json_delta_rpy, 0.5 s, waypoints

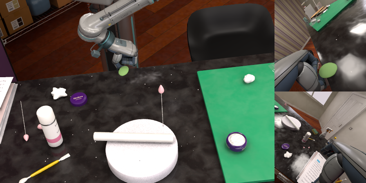R 599 0 1208, 0 0 -100, 89 46 0, 93, tips 15 -10 122, 21 103 119, 4 105 123, -13 105 119, -28 101 98. L 406 326 879, -1 3 -100, 43 -90 -3, 0, tips 17 -33 104, 19 -31 74, 6 -29 74, -9 -31 79, -18 -32 70. Camera 1374 834 1834, -64 -32 -70, -37 93 -9

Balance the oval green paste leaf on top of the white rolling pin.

{"right": {"position": {"x": -0.1, "y": 0.1, "z": 0.1}}, "left": {"position": {"x": 8.7, "y": 4.0, "z": 3.0}, "rotation": {"roll": 0.0, "pitch": -0.1, "yaw": 0.0}, "thumb": {"thumb_x": 0.1, "thumb_y": 0.0, "thumb_z": 0.0}, "index": {"index_x": 0.0, "index_y": 1.0, "index_z": 3.0}, "middle": {"middle_x": 0.0, "middle_y": -0.2, "middle_z": 0.7}, "ring": {"ring_x": -0.4, "ring_y": 0.0, "ring_z": -0.9}, "little": {"little_x": -0.1, "little_y": -0.5, "little_z": 0.0}}}
